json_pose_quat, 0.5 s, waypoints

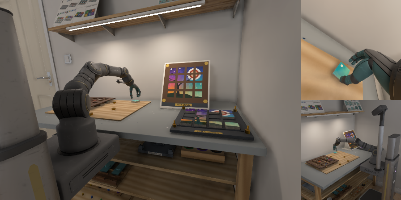R 695 79 54, -1 0 -100, 94 -34 -1, 50, tips 13 8 104, 18 70 105, 3 70 105. Base. Camera -322 -447 273, 91 36 -22, 35 -93 -6
{"arm": {"position": [0.695, 0.079, 0.054], "rotation": [0.001, -0.818, -0.575, 0.005], "gripper": 0.050, "thumb": [0.013, 0.008, 0.104], "index": [0.018, 0.070, 0.105], "middle": [0.003, 0.070, 0.105]}, "base": [0.000, 0.000, 0.000]}

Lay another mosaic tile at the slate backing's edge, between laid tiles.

{"arm": {"position": [0.695, 0.079, 0.053], "rotation": [0.003, -0.817, -0.576, 0.003]}}
